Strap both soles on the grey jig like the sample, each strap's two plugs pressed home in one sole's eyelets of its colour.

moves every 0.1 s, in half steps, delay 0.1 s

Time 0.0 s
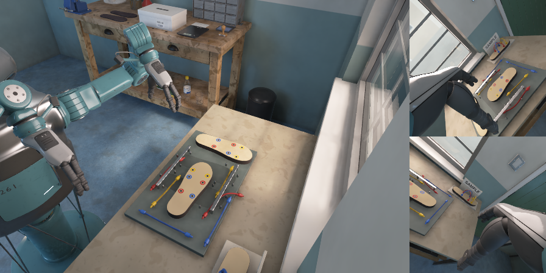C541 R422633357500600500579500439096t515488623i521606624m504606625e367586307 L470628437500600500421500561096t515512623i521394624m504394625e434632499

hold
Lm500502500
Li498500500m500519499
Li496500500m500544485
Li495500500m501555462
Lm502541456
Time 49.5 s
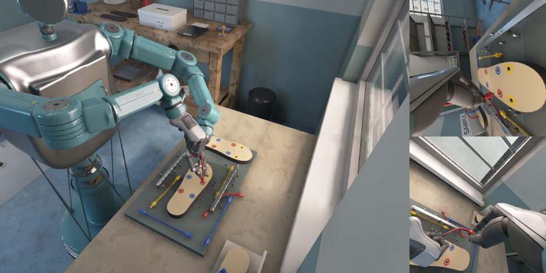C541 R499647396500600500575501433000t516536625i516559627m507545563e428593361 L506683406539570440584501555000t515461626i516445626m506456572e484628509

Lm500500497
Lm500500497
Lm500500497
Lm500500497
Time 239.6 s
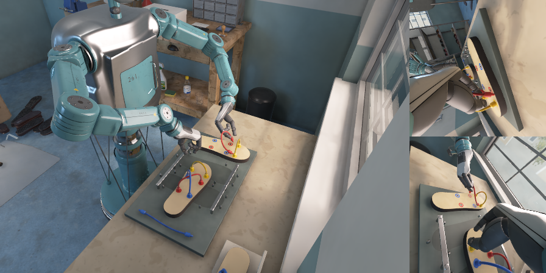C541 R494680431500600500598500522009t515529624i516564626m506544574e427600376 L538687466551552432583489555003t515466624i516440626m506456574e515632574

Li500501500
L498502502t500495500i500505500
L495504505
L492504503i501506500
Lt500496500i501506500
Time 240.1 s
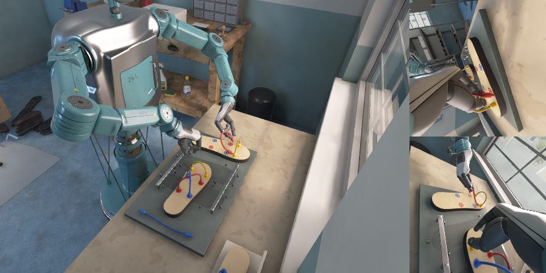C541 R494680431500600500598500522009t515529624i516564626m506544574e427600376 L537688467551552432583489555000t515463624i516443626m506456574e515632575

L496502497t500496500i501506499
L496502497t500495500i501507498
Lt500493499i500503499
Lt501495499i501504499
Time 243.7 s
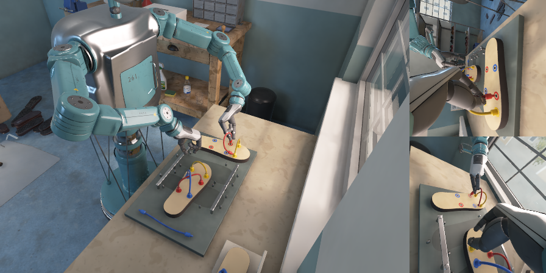C541 R494680431500600500598500522009t515529624i516564626m506544574e427600376 L537686460529580447583506555000t515461625i516448626m506456567e522624559

L500506500
L500510500
L500510500
L500506500
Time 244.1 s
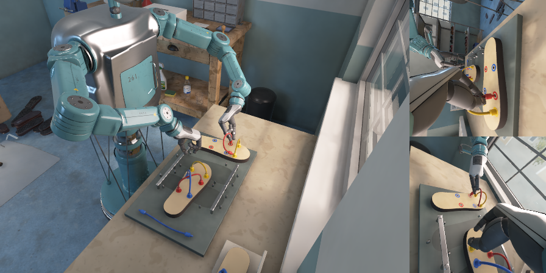C541 R494680431500600500598500522009t515529624i516564626m506544574e427600376 L537687460529580447583506555000t515461625i516448626m506456567e522625559

L500506500
L500508500
Li501507498
Lt501491497i501508497m500500499
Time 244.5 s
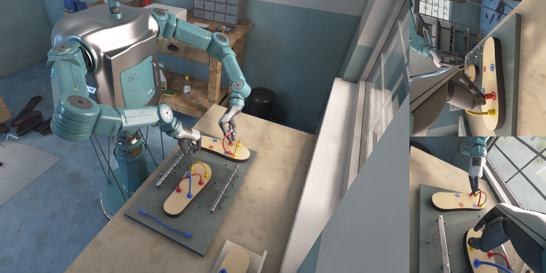C541 R494680431500600500598500522009t515529624i516564626m506544574e427600376 L537688460529580447583506555000t515461625i516448626m506456567e521626559

Lt501490497i501509497m500500498
Lt502489497i502510497m500499497
Lt501488496i502511496
Lt501487496i502512496m500499498
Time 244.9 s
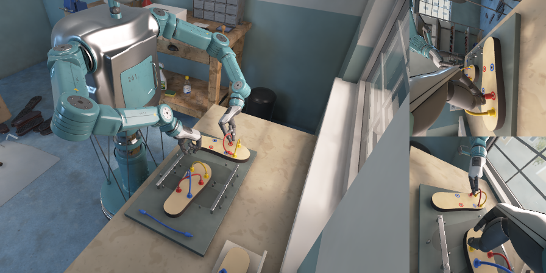C541 R494680431500600500598500522009t515529624i516564626m506544574e427600376 L537688460529580447583506555000t515461625i517448626m506455565e521626559

Lt501487496
Lt501485496i502512496
L502504500506500503500t501484495i502513495
L502504498515500510500t502484495i503514495m500501501
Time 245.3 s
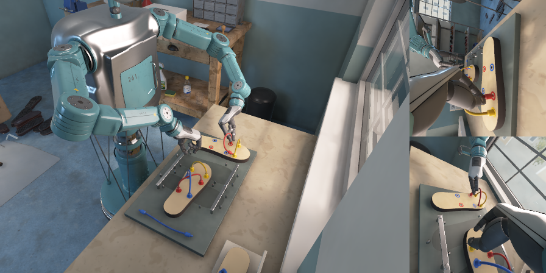C541 R494680431500600500598500522009t515529624i516564626m506544574e427600376 L537688460529580448583506555000t514460625i517449626m506455563e522625558

L504506498524500513500t502483494i503516494
L504508498528500515500i502517493e510474450
L502512500524500511500t502482493i500516493
L502518504515500506500t502483494i498514494
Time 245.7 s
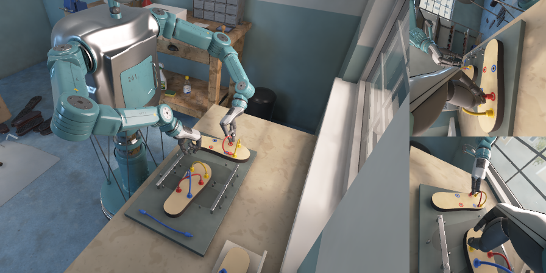C541 R494680431500600500598500522009t515529624i516564626m506544574e427600376 L537689459521589461583505556000t515459625i522451625m506456564e523621550

L503520508t502489496i498509496m500500501
L503520506t504489497m500500502
L501522506t504488496i502511496
L501518506t504486496i502512495
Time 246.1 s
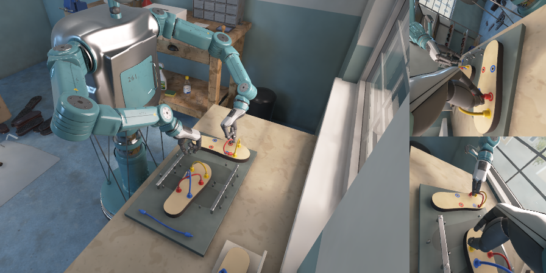C541 R494680431500600500598500522009t515529624i516564626m506544574e427600376 L538691459520591464583504556000t512459625i517450625m506456565e523622548

Lt504485496i502513495
Lt505484495i503515494
Lt506484495
Lt506483494i503517493m500500499
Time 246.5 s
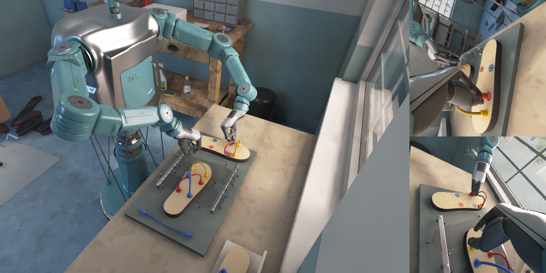C541 R494680431500600500598500522009t515529624i516564626m506544574e427600376 L538691460520591464583504556000t511457624i517449625m506456566e523622548

Li504518492
Lt506481493i504519491m500500498
L501506504i503520491
L500502502t507480492i504520491m500499498
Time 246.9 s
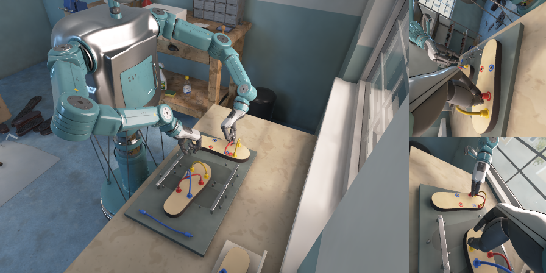C541 R494680431500600500598500522009t515529624i516564626m506544574e427600376 L538692460520591464583504556000t510457624i517450625m506456565e523622548

L500500502
L500500500
hold
Lt507481493
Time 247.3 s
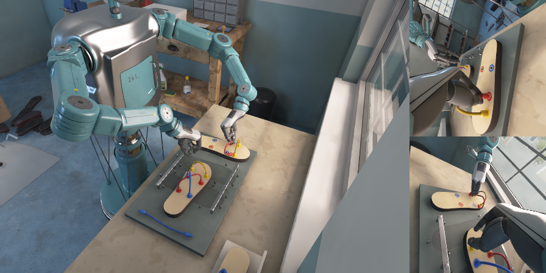C541 R494680431500600500598500522009t515529624i516564626m506544574e427600376 L538691460520591464583504556000t510456624i517450625m506455563e523622548

hold
hold
hold
hold
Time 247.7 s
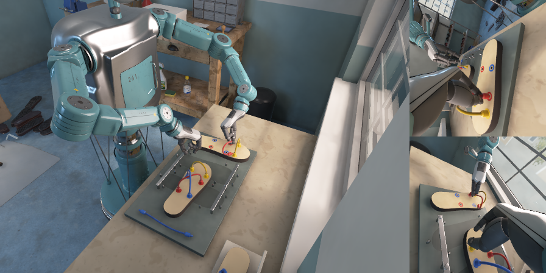C541 R494680431500600500598500522009t515529624i516564626m506544574e427600376 L538691460520591464583504556000t510456624i517450625m506455563e523622548

hold
L502498502t506484494i503517493m500501501
L502496500t506497498i501504497m500501505
L500492502498500498500t505509500i499492500m500502508
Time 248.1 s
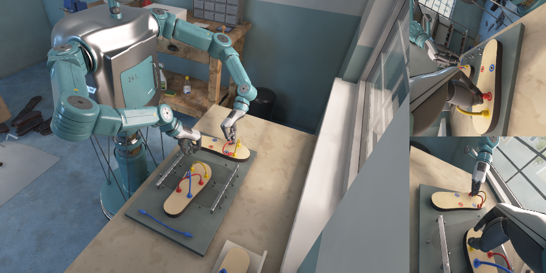C541 R494680431500600500598500522009t515529624i516564626m506544574e427600376 L538691460520591464583504556000t510457624i517450625m506456565e523622548

L498486502494500497500t505512500i498487500m500500506
L495488507486500488500t504512501i498487501m500500506
L493494509477500481500i499493500m500501503
L491498511473502477500t500503500m500500502
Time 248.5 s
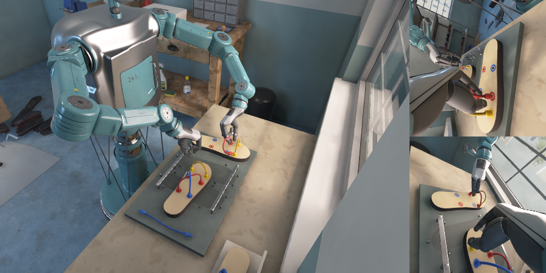C541 R494680431500600500598500522009t515529624i516564626m506544574e427600376 L537689461527586456583502556007t516469624i515437625m506457573e523622555

L491498509475502479500m500500501
L495498507482502484500
L497500504487500490500m500500501
hold
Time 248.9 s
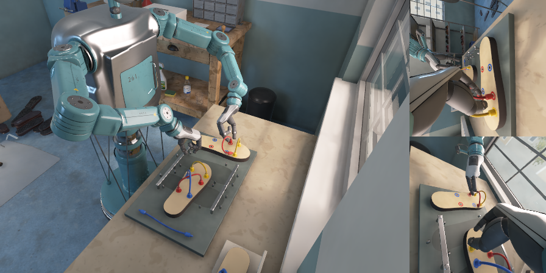C541 R494680431500600500598500522009t515529624i516564626m506544574e427600376 L536688462536575445584500555008t515470624i515437625m506456574e521625563

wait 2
L500500500
hold
Lt500496500i500503500
L502502502
L502502504t500496500i500503500
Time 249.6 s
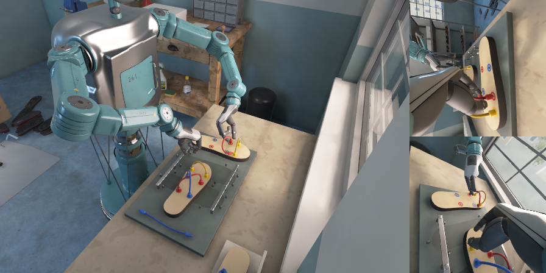C541 R494680431500600500598500522009t515529624i516564626m506544574e427600376 L536688462537574444584500555004t515467624i516439625m506456574e521626564

Lt500496500i500504500
Lt500496500
Lt500496500i501504500
Lt500496500i501504500
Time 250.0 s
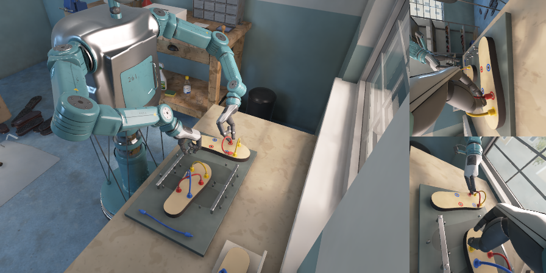C541 R494680431500600500598500522009t515529624i516564626m506544574e427600376 L537688462537574444584500555000t515464624i516442625m506456574e521626564

Lt500496500
Lt500495500i500505500
Lt500494500i500505500
Lt500492499i501507499
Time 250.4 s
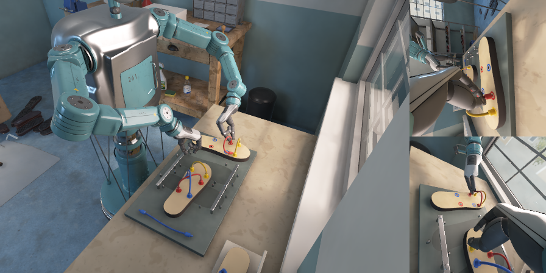C541 R494680431500600500598500522009t515529624i516564626m506544574e427600376 L537688462537574444584500555000t515462626i516444627m506456574e521626564

Lt501495499i501505499
Lt501490497i502510497m500500499
Lt501486495i502514495m500500497
Lt501484495i502515495
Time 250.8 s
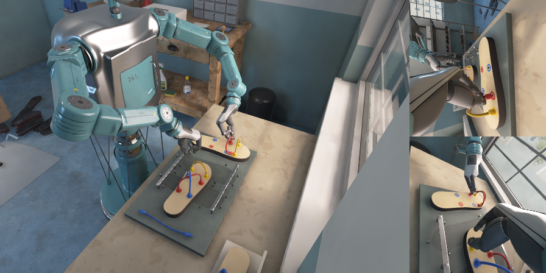C541 R494680431500600500598500522009t515529624i516564626m506544574e427600376 L537688462537574444584500555000t515461626i516445627m506456573e521626564

L500504498502500502500t502482493i503518493m500500497
L502504498511500509500t502477491i504522491m500500497e508484481
L504504499520500514500i504523491m500500497
L506506499524500515500m500500497
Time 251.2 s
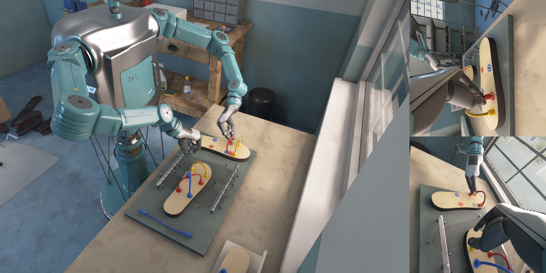C541 R494680431500600500598500522009t515529624i516564626m506544574e427600376 L537688462533580449584501555000t515461626i516445626m506456569e522623561

L504510499526500515500m500500497
L504514499526500517500t502476491m500500497
L504518499524500517500m500500497
L502522500517500510500m500500497
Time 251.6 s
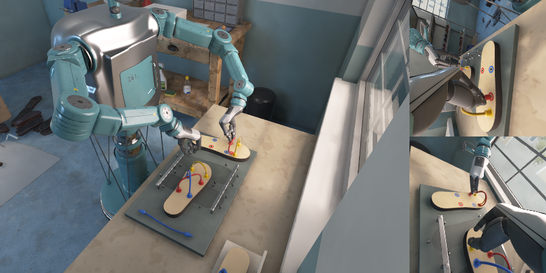C541 R494680431500600500598500522009t515529624i516564626m506544574e427600376 L537689462525589461584501555000t515462626i517446626m506456566e523620554

L502524502m500499498
Lm500499498
L501520504t502477492i503520492
Lt502476491i503521491
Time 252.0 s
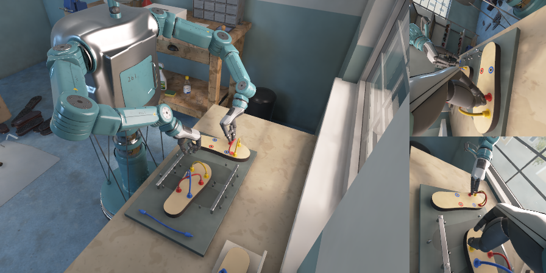C541 R494680431500600500598500522009t515529624i516564626m506544574e427600376 L537689462522591465584500555000t515462626i517446626m506455563e524620550

Lt502478492i503520492
Lt501484495i502515495m500500501
Lt501488496i501511496m500500503
Lt500488496m500501504
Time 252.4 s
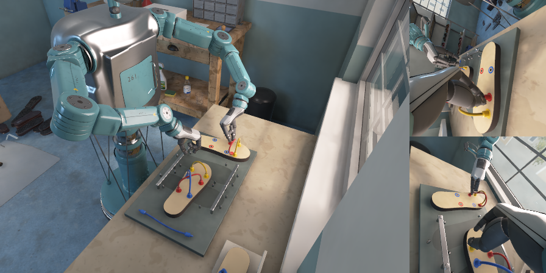C541 R494680431500600500598500522009t515529624i516564626m506544574e427600376 L537690462522591465584500555000t515462626i517446626m506455564e524620551

L502516504m500501504
L502510502t501486496
L502506502t501485495i502511496
L502502500t501484495i502512496
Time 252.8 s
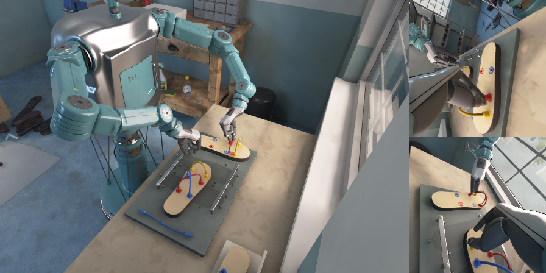C541 R494680431500600500598500522009t515529624i516564626m506544574e427600376 L537689462522591466584500555000t515463626i517447626m506456568e524620551

Lt501483494i502513495m500500499
Lt501482494i502515495
Lt502480493
Lt502479493i503516494m500499499
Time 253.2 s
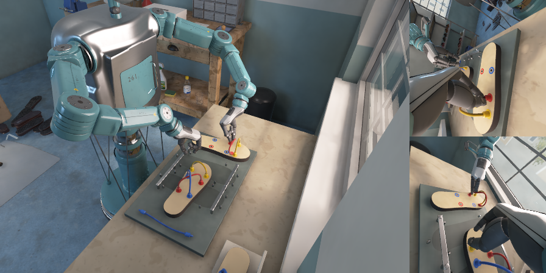C541 R494680431500600500598500522009t515529624i516564626m506544574e427600376 L537689462522591466584500555000t515463626i516447626m506456567e524620550

Lt502479493i503518493m500499498
L500500500t502478492i503519492
Lm500500498
Lt498484495i497514495m500500499
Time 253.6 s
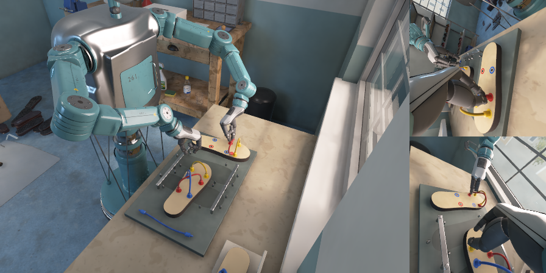C541 R494680431500600500598500522009t515529624i516564626m506544574e427600376 L537689462522591466584500555000t519461626i523446627m506455565e524619550

Lt497488496i495510496m500500501
Lm500501503
Lt500487496i500511496m500501503
Lt501485495i501512496
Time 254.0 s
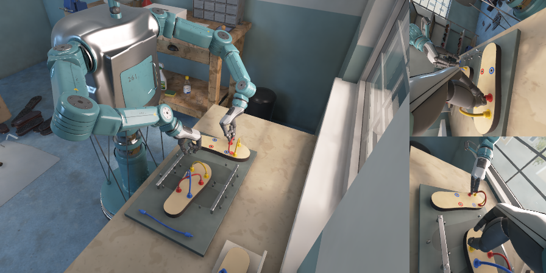C541 R494680431500600500598500522009t515529624i516564626m506544574e427600376 L537689462522591466584500555000t515463626i517447626m506456566e524620551

L500500500t501484495
Lt501483494i502514495
Lt502482494m500500499
Lt502481493i503516494
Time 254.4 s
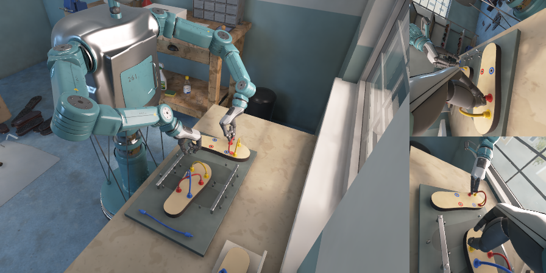C541 R494680431500600500598500522009t515529624i516564626m506544574e427600376 L537689462522592466584500555000t515463626i516447626m506456567e524619551

Lt502480493m500499498
L502502500t501484494i502513495m500499500
L504504499t500495497i499502498m500500504
Lt500506499i499493499m500501507
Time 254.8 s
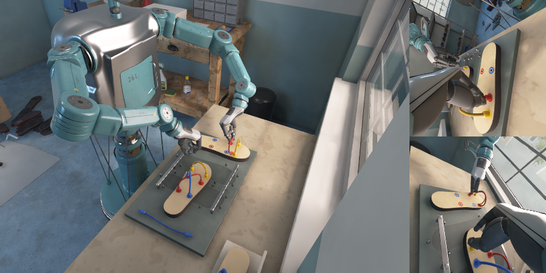C541 R494680431500600500598500522009t515529624i516564626m506544574e427600376 L537689462522591466584500555000t515462625i516445626m506456567e524620550

Lt500509499i499491499m500501507
Lt500510500i499491499m500500502
Lt500505500i499495500m500500502
hold
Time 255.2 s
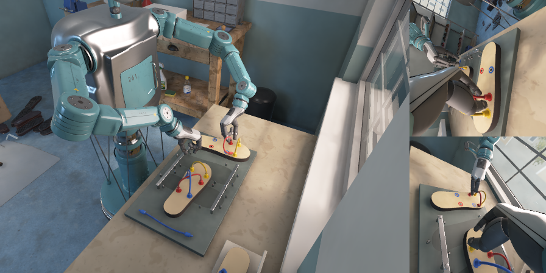C541 R494680431500600500598500522009t515529624i516564626m506544574e427600376 L537689462522591466584500555009t515471624i515436625m506456573e524620550

hold
L498494502i500501500
L497486506
L492472513
L487458522
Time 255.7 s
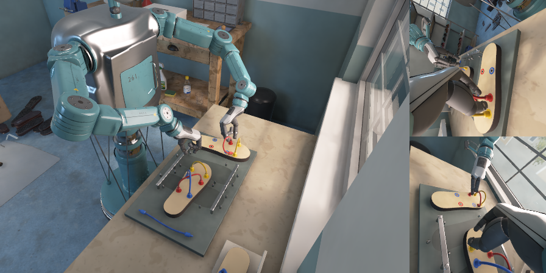C541 R494680431500600500598500522009t515529624i516564626m506544574e427600376 L537688463522591466584500555009t515471624i515436625m507457574e524619551

L485458524
L487466522
L492480513
L497492504
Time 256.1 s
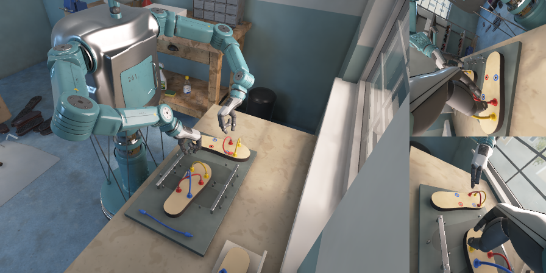C541 R494680431500600500598500522009t515529624i516564626m506544574e427600376 L534680467523591466584500555009t515471624i515436625m507457574e525614559

hold
hold
L500500500
R496500501 L500498498500496502500i500499500
R482500498 L497494494502482502500e502484504
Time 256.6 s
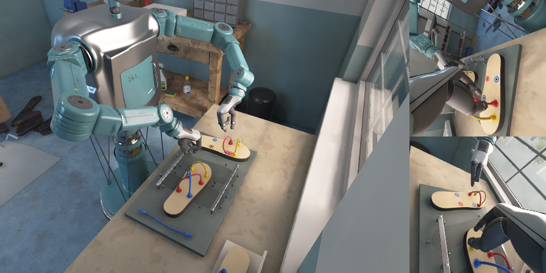C541 R494680431500600500598500522009t515529624i516564626m506544574e427600376 L534679468522592466583500555009t515471624i515436625m507457574e525614559

R463500497 L497490492504470503500
R447500495 L495488491506464503500
R445502495 L495488489507464505500
R457502495 L495488489505462505500e505458493
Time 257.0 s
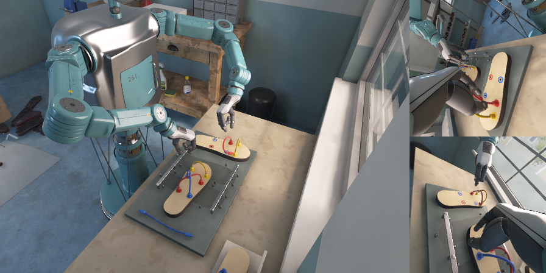C541 R486680430500600500598500522009t515529624i516564626m506544574e419601373 L533677466526593475570500571009t515471624i515435625m506457574e526608559

R473500497 L495488489505462505500e505454489
R488500500 L495488491503462506500e504452483
L496488488503462506500
R500500500 L496492486503462508500
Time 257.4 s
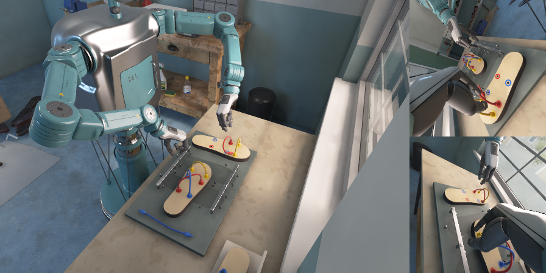C541 R481680430500600500598500522009t515529624i516564626m506544574e416602372 L532675465528595483551500586009t515471624i515435625m506457574e527601557

L498496484503462508500
L498498484503462508500
L498498484503462508500
L498498484501462508500
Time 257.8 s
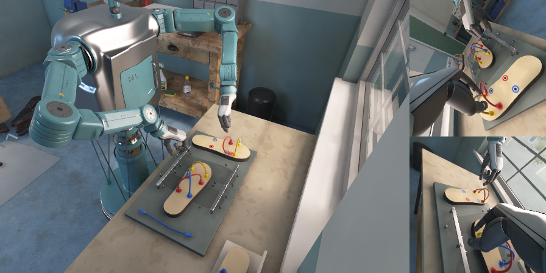C541 R481680430500600500598500522009t515529624i516564626m506544574e416602372 L532674462526596493527500596009t515471624i515435625m506457574e527595552

L498498484501462506500
L498498482499462506500
L500496482499462506500e500514482
L500498484499462508500e499512480
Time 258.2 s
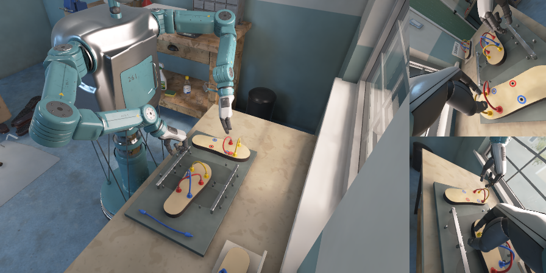C541 R481680430500600500598500522009t515529624i516564626m506544574e416602372 L531673458522598501497500600009t515471624i515435625m506457574e527599548

L500498484499464506500e497512480
L498498484497464506500e497514480
L498498484497462506500
L498500486497462506500
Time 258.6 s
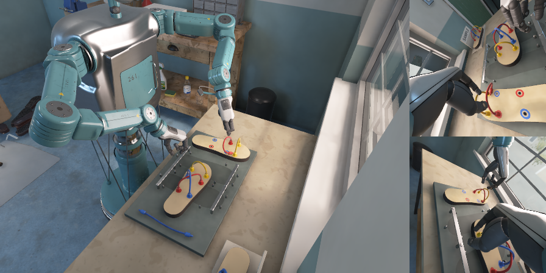C541 R481680430500600500598500522009t515529624i516564626m506544574e416601372 L531673455517598504474500597009t515471624i515435625m506457574e526601545

L500498484497464506500
L498498484497464506500
L498498486497462506500
L498500486497462504500
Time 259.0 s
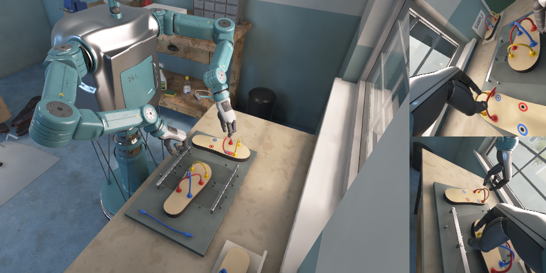C541 R481680430500600500598500522009t515529624i516564626m506544574e416602372 L530673452509599506446500584009t515471624i515435625m506457574e525605539

L496502486497464504500
L494504487495464505500e492508471
L495504489495464505500
L495504489495464505500
